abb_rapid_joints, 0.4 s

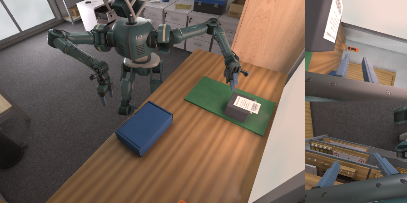R joints 118 26 -119 108 100 -67 -11, 452 -88 857, 18 -1 -98, -98 6 -18, 85. L joints 73 117 -91 101 39 26 -37, 411 600 980, 100 -8 -2, 2 2 100, 30. Torso joints 260. Base. Camera 1100 314 1587, -66 -14 -74, -14 99 -6
T_ROB_R: MoveAbsJ [118.2,25.9,-118.6,107.5,100.3,-66.7,-11.0], vmax, fine, tool0;
T_ROB_R: g_MoveTo 84.5;
T_ROB_L: MoveAbsJ [73.1,116.7,-90.6,100.6,38.8,26.3,-36.5], vmax, fine, tool0;
T_ROB_L: g_MoveTo 30.5;
Set_torso [259.6];
Set_base [0.0,0.0,0.0];

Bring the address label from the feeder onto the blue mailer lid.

T_ROB_L: MoveAbsJ [67.9,107.6,-93.9,70.4,35.3,48.7,-28.5], vmax, fine, tool0;
